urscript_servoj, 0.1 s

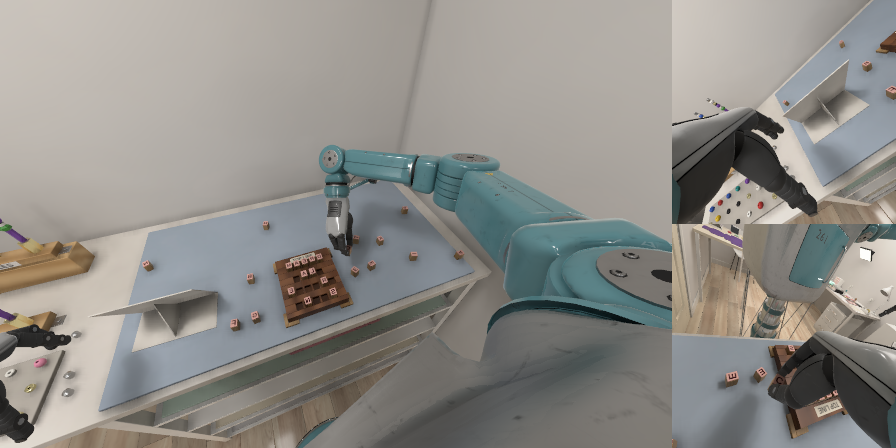R joints 75 45 -79 72 111 -101 -93, 422 -291 81, -21 -16 -96, -58 81 -1, 5, tips 16 33 124, 16 60 125, 7 45 63. L joints -37 122 25 135 48 -42 80, 427 256 161, 0 0 -100, -98 20 0, 96, tips 15 12 123, 21 -106 124, 4 -106 125. Torso joints 333. Base. Head -35 45. Camera 125 -47 552, 58 -41 -71, -57 -82 0
servoj([1.3034, 0.7830, -1.3715, 1.2551, 1.9396, -1.7603, -1.6247]) # right
rq_move(243) # right
set_thumb([0.016, 0.033, 0.124]) # right
set_index([0.016, 0.060, 0.125]) # right
set_middle([0.007, 0.045, 0.063]) # right
servoj([-0.6418, 2.1367, 0.4417, 2.3481, 0.8438, -0.7388, 1.3984]) # left
rq_move(0) # left
set_thumb([0.015, 0.012, 0.123]) # left
set_index([0.021, -0.106, 0.124]) # left
set_middle([0.004, -0.106, 0.125]) # left
set_torso([0.333])
set_base([0.000, 0.000, 0.0000])
set_head([-0.6108, 0.7850])

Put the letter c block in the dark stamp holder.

servoj([1.3247, 0.6906, -1.4235, 1.3466, 1.8907, -1.8379, -1.7241]) # right
rq_move(255) # right
set_thumb([0.018, 0.048, 0.119]) # right
set_index([0.018, 0.045, 0.120]) # right
servoj([-0.6443, 2.1356, 0.4419, 2.3485, 0.8405, -0.7390, 1.4001]) # left
set_base([0.000, 0.000, 0.0002])
set_head([-0.6089, 0.7848])
